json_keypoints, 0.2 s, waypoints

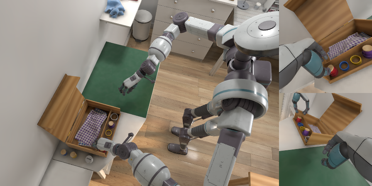R 633 75 89, 20 22 -96, 68 67 29, 17, tips 22 39 153, 30 77 155, 5 76 155. L 641 498 101, 22 0 -98, -97 -4 -22, 35, tips 21 -30 153, 30 -85 155, 6 -86 155. Base. Camera 440 741 1328, 7 -49 -87, -95 -29 9
{"right": {"points": [608.9, 48.9, 203.5, 620.0, 62.3, 83.3, 645.3, 87.3, 94.2], "thumb": [21.6, 39.2, 153.0], "index": [30.0, 77.2, 155.0], "middle": [5.3, 76.3, 154.6]}, "left": {"points": [614.8, 497.5, 217.6, 614.6, 496.7, 94.5, 668.0, 498.9, 106.6], "thumb": [21.3, -30.3, 153.0], "index": [30.2, -85.2, 154.6], "middle": [5.7, -85.6, 154.6]}, "base": [0.0, 0.0, 0.000]}

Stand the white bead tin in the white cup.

{"right": {"points": [609.1, 49.1, 203.7, 620.3, 62.5, 83.6, 645.5, 87.4, 94.4], "thumb": [21.8, 38.8, 153.3], "index": [30.0, 77.1, 155.0], "middle": [5.2, 76.4, 154.6]}, "left": {"points": [616.1, 497.9, 219.4, 615.0, 497.6, 96.3, 668.5, 499.7, 108.0], "thumb": [21.5, -30.1, 153.0], "index": [30.3, -85.1, 154.6], "middle": [5.8, -86.0, 154.6]}, "base": [0.0, 0.1, 0.000]}
